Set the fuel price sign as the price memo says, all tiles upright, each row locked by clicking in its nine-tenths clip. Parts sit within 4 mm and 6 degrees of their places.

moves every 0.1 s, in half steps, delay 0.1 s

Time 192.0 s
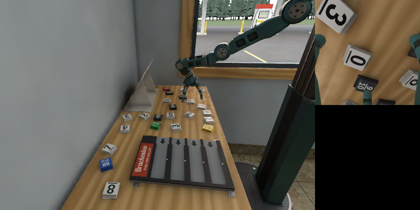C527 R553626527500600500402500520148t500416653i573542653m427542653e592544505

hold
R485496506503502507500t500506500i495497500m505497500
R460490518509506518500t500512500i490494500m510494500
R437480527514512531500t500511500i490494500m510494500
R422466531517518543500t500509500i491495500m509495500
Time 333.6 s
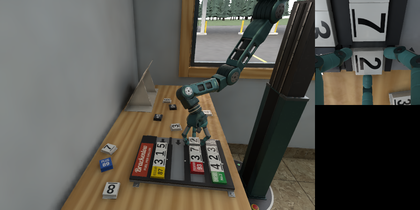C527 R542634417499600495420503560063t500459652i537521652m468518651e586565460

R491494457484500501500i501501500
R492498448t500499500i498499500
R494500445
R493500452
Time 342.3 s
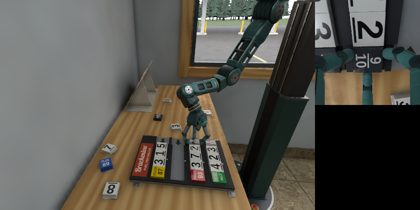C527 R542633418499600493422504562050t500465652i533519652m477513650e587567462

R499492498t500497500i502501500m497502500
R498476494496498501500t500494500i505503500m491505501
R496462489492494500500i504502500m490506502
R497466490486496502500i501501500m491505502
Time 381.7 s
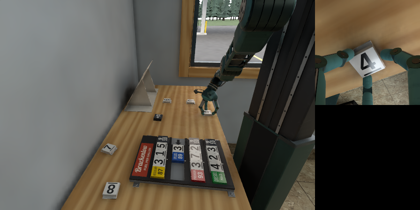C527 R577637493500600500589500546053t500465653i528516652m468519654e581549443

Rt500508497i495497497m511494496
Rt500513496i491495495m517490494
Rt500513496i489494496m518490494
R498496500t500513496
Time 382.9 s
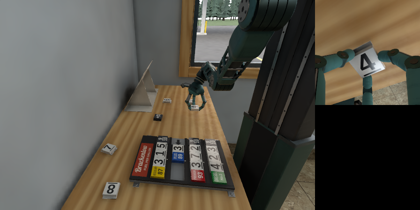C527 R549625486499600500590501544050t500466652i525514651m468518652e566565427

R415500410
R424500401500502502500
R435500395
R444500390500502502500
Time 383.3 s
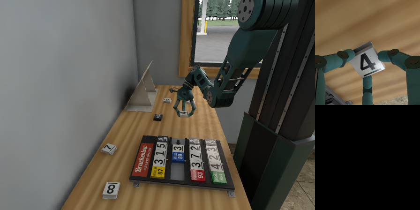C527 R532625464499600500591501542050t500466652i525514651m468518652e561575408

R454500387
R463500382498502500500i491496497m517489494
R473502382i491496497m517489494
R481506381500502502500i491496497m516489494
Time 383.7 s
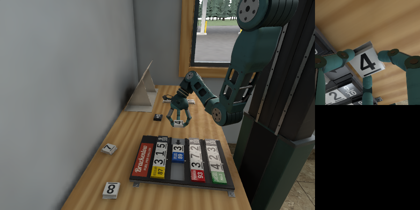C527 R523625439500600500591501541050t500466652i525514651m468518652e564581386

R489516400i491496497m516489494
R495528431i491496497m516489494
R499526464i494497498m516489494
R500512488i496499499m516489494
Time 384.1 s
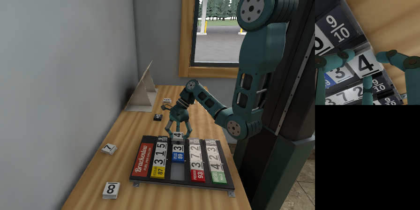C527 R522630422499600500591501540046t500466652i521512650m469518652e570581372

R500502500i498500500m516488494
Ri498500500m515488494
Ri498500500m515488494
R499506504496500499500i498500499m515487494
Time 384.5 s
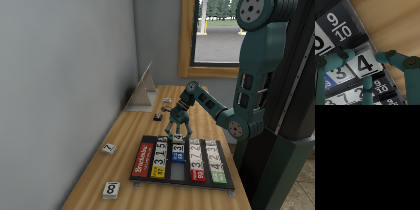C527 R522630422498600500591501540047t500466652i521512650m469518652e570581372

R501518510488500500500i498500499m515487494
R501520510488500500500i498500499m515487494
R503516506i498500500m515487494
R504508503i499500500m515486494
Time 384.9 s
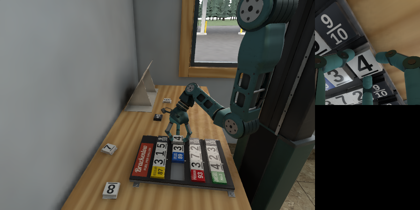C527 R522633424498600493591504540047t500466652i521512650m468518652e568581375

R506504499i499500500m515486494
Ri499500500m514486494
Ri499501500m514486494
Rt499514496i500501500m514486494
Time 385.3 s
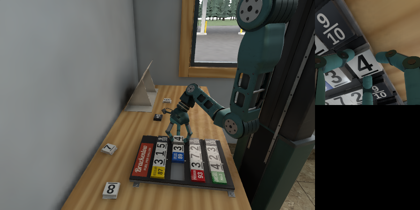C527 R523634424498600494592504540047t500466652i522512650m469518652e568581375

Ri500501500m514486494
Rt499513496m514488495
R503502496t500506498m506493498
Rt500500499m500500501
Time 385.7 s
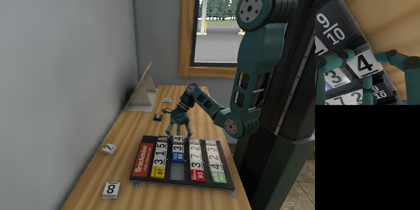C527 R523634424498600494592504540048t500465652i522513650m469518652e568581375

R501500494t500499500i501500500m499501500
R499500494t500499500i502501500m498501500
R499500496t500499500i503501500m498501500
R499500496t500498500i503502500m497502500
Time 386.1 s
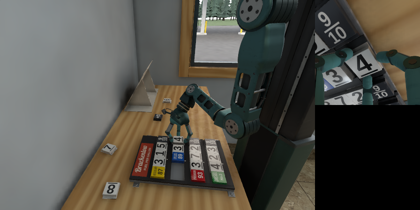C527 R523634423499600493592504540052t500462653i524514650m467519652e569581374

R496498483496500499500t500494500i511506501m494504500
R497494463490502501500i511506502
R495492447490502501500t500497500i509505501m497502500
R492496436i505503501m501500500
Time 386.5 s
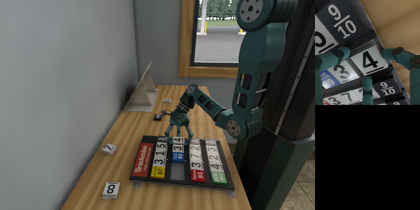C527 R522633415498599488592506539068t500457652i534520652m462522652e571581371

R493500432t500501500
R494500437
R496500457
R498500484
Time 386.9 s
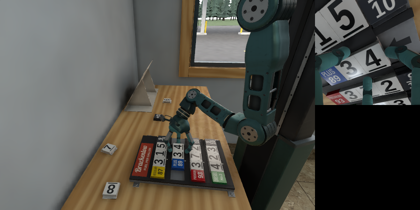C527 R520633403499599488592506539068t500458653i537521653m463521652e577579364

hold
hold
R498496500t500499500
R488478500500502500500t500494500i505503500m495503500
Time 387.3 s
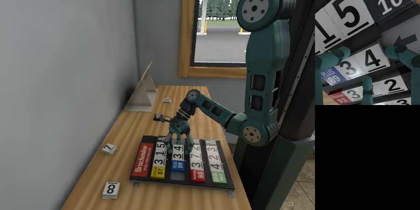C527 R520633402498599488592506539068t500458653i537521653m463521652e578579364

R471460502t500488500i510506500m490506500
R439464506502506498500t500487500i512507500m488507500
R406476510504510499500t500491500
R390488510504510499500
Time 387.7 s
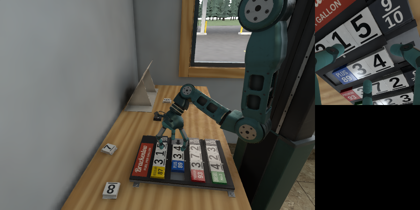C527 R507626404499599490594504535094t500444653i548528653m452528652e573581373

R388498510504510499500
R388502510504512501500
R390502510504512501500
R390502512504512501500
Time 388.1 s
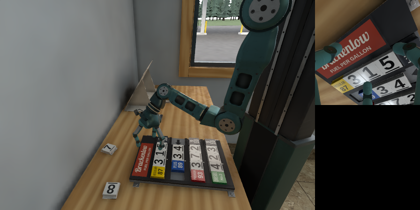C527 R483625406500600493596502527097t500443653i549528653m451528652e557580384

R390502512506512501500
R388502512506510501500
R388504512506510501500
R390506512506512501500
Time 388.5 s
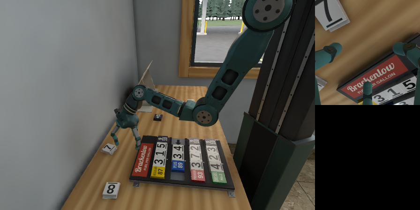C527 R458626408500600497598500519097t500443653i549528653m451528652e536574390

R396508511506512501500
R420518510504508503500
R447524507502504502500
R475518505
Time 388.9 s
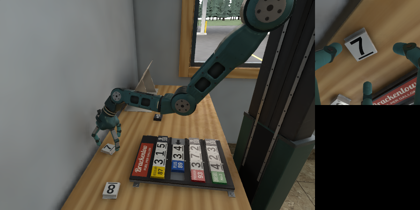C527 R441629410501600499599500513097t500443653i549528653m451528652e522567392

R496506503502502502500
hold
hold
hold
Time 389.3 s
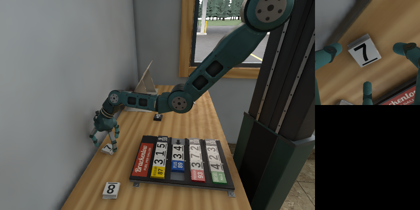C527 R439630410500600500599500512097t500443653i549528653m451528652e519565393

hold
R500518502t500506500i495497500m505497500
R500534502t500511500i490494500m510494500
R500530502t500512500i490494500m511494500
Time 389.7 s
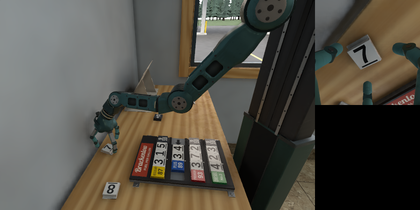C527 R439633410500600500599500512092t500446653i547527653m453527652e519565393

R500520500t500512500i490494500m510494500
R500510500t500512500i490494500m510494500
Rt500512500i489494500m510494500
Rt500513500i489494500m510494500
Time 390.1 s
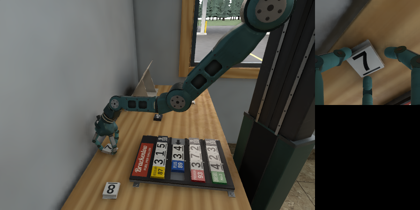C527 R439637410500600500599500512061t500462653i534520653m466520652e518564393

Rt500503500i489494500m501500500
Rt500503498i498499498m505497498
Rt500508497i495497497m512493496
Rt500513495i490494494m518489493
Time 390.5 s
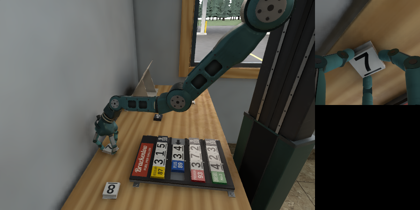C527 R439637410500600500599500512052t500465653i527515652m467519653e518564393

Rt500513496i489494496
R502496500m517490494
R508474501500498500500i491495497
R522452503
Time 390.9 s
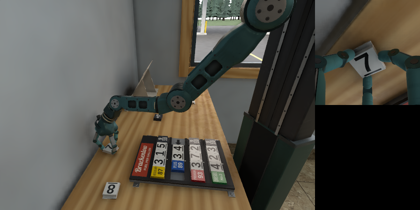C527 R440634410500600500599500513050t500466652i525515651m468518652e519565393

R555446509500494500500
R591456514500492498500
R611476515498490498500
R617492515498490500500
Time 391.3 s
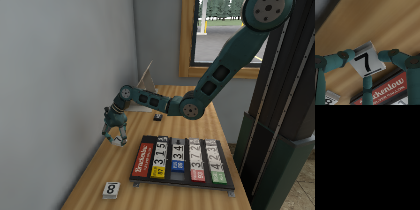C527 R457625413499600500598501518050t500466652i525515651m468518652e535574391

R617500517498488500500
R619502518498488498500
R617502517498488498500
R617502515500490498500
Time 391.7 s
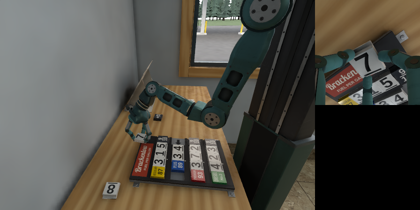C527 R483625417499600499596501526050t500466652i525515651m468518652e554580386

R619502516500490498500
R619502518498488498500i491496497m517489494
R617504517498488498500i491496497m517489494
R611510517498490498500i491496497m517489494
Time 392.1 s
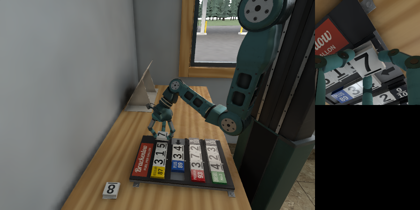C527 R505625420499600498594502533050t500466652i525515651m468518652e565581380

R585524511500492498500i491496497m516489494
R554532507500494498500i491497497m516489494
R526524503i491497497m517489494
Ri491497497m517489494
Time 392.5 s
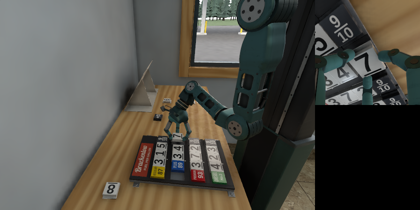C527 R521630422499600498592502538050t500466652i525515651m468518652e570581373

Ri491497498m516489494
Ri491497498m516489494
R500502500i491497497m516489494
R500510500i491497497m516489494
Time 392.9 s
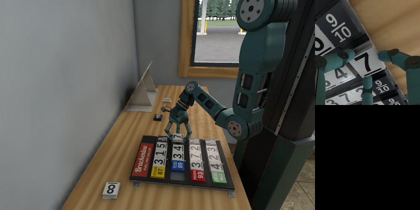C527 R522630422500600498592501538050t500466652i526515651m468518652e570581372

R500518502498500500500i491497497m516489494
R502518502i491497497m516488494
R504512501i491497497m516488494
R506508499i491498497m516489494
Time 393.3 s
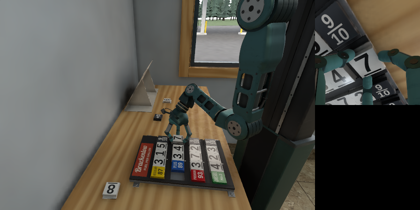C527 R522633422499600497592502538050t500466652i525515651m468518652e570581373

R508508499500500500500i491498498m516489494
Ri491498498m516489494
Ri492498498m515489495
Ri492498498m515489495
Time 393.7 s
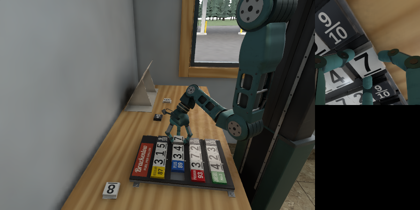C527 R522634422499600497592502538050t500466652i525515651m468518652e570581372

Ri492498498m515489495
Rt500510497i494498498m512491496
R502502498t500503499i498499499m504497499
R501502496t500499500i501500500m499500500
Rt500499500i501501500m499501500
R499500494t500498500i502501500m499501500
R497500494t500498500i502501500m498501500
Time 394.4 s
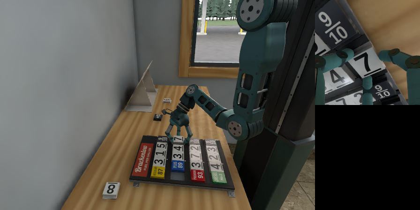C527 R522634422499600497592502538053t500464653i526515651m467519652e570581372

R497500492498500500500t500495500i506504500m495503500
R498496482490498501500t500495500i508505501m494504501
R498492469482498502500i507504501m496503501
R496494457486498502500m499500500
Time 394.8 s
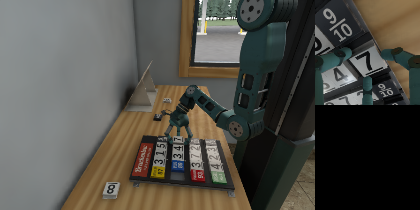C527 R522634419499600494592503539064t500459653i532518652m463521652e570581372

R495498447i502501500m502499500
R495500445
R494500451
R496500469
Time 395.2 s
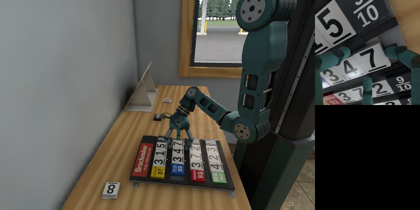C527 R521633409499599488592506539068t500458653i537521652m463522652e574580367

R498500486
hold
hold
hold
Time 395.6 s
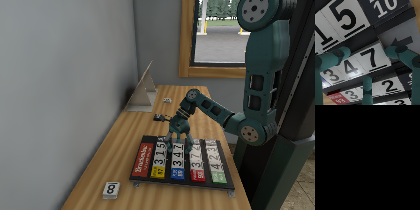C527 R520633404498599488592506539068t500458653i537521652m463521653e576579365

hold
R496478512500504498500t500494500i505503501m495503500
R490460529502508498500t500488500i511506500m490506500
R480462560502514498500t500486500i513508500m488507500
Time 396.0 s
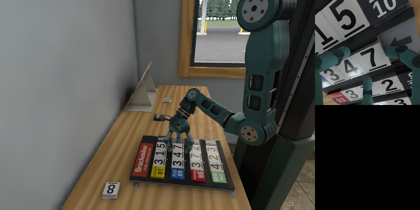C527 R520631405499599488592506538070t500457653i538522652m462522653e576580366

R472474589502520498500i509505500
R468488603504522497500i504502500
R468500605504522497500
R466502604506524497500
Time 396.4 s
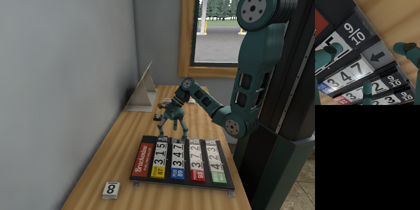C527 R515625422499600490597504525097t500443653i550529653m451528653e567581378

R468502605506524497500
R468502605506524499500
R468502605506524499500
R466502604506524499500
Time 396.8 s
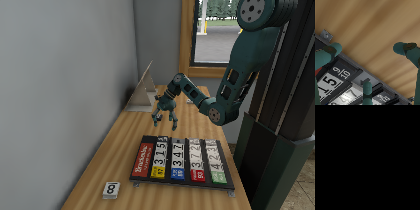C527 R508626446500600493600501508098t500443653i550529653m451528653e558579394

R466502606506524499500
R468504605506524499500
R471508599508522501500
R478516576506518501500
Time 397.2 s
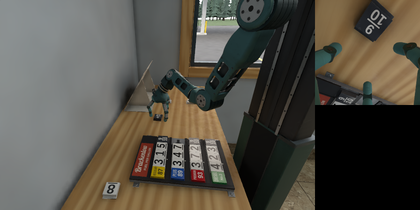C527 R500627469500600497599499489098t500443653i550529653m451528653e549572411

R486522549504512501500
R491516523
R497506506
hold
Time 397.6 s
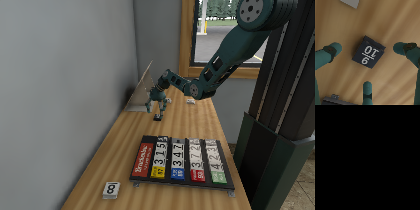C527 R497630482500600499598500480098t500443653i550529653m451528653e545566420

R500500498502500500500
hold
R500504500t500503500i498499500m502499500
R498518498t500509500i493496500m507496500
